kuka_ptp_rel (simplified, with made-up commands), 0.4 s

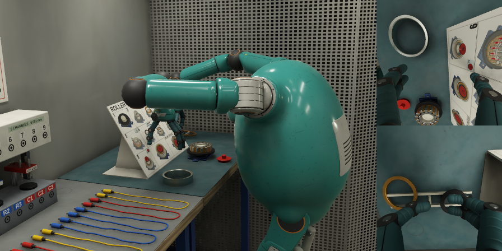R joints 100 53 -105 60 113 -71 -76, 596 -306 55, -1 -1 -100, -14 99 0, 28, tips 0 -23 129, 12 22 131, -12 22 131. L joints 93 52 -72 111 -87 88 78, 413 101 113, 0 0 -100, 100 0 0, 123, tips 0 71 146, 12 -69 147, -12 -70 146. Torso joints 475. Base. Camera -477 1485 577, 48 -84 -24, -87 -49 -3

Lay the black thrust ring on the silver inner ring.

R: PTP_REL {A1 -2.36, A2 -5.94, A3 1.53, A4 -10.25, A5 0.76, A6 -1.55, A7 -4.18}
R: GRIP(28.7)
L: PTP_REL {A1 -0.03, A2 -0.06, A3 -0.04, A4 -0.09, A5 -0.01, A6 -0.02, A7 -0.04}
L: GRIP(123.6)
